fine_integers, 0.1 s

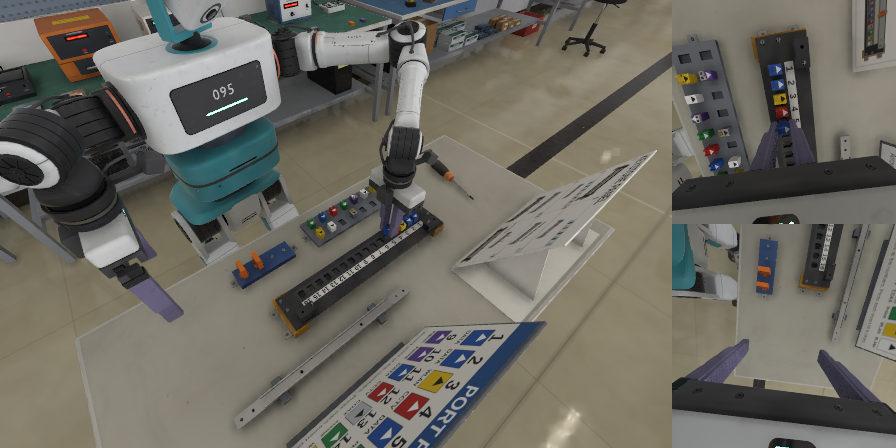R 365 -298 248, 0 0 -100, 99 -12 0, 128. L 486 182 74, 1 0 -100, 99 -12 1, 21. Base. Camera 750 -260 679, -47 45 -76, 70 71 -1
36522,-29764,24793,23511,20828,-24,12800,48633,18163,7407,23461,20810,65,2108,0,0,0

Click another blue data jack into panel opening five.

36534,-29763,24786,23512,20829,-27,12800,48634,18164,6907,23447,20833,56,0,12,-4,-2
